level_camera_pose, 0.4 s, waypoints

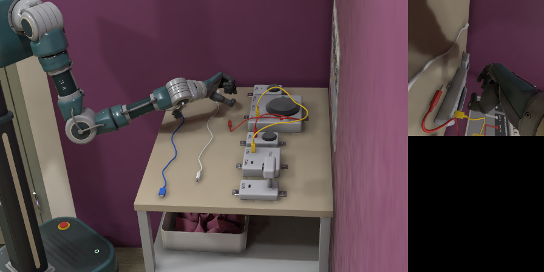R 43 1101 1947, 90 42 -6, 13 -13 98, 18, tips 17 24 106, 17 70 107, 7 44 74, -10 40 66, -22 39 59. Base. Camera 1981, -3 54 84, 100 6 0
R511775737590542494513487598018t500500500i500500500m500500500r500500500l500500500 B500500500

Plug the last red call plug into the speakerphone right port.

R511774736588546490519483597012t500505499i500496499m500500499r500500499l500500499
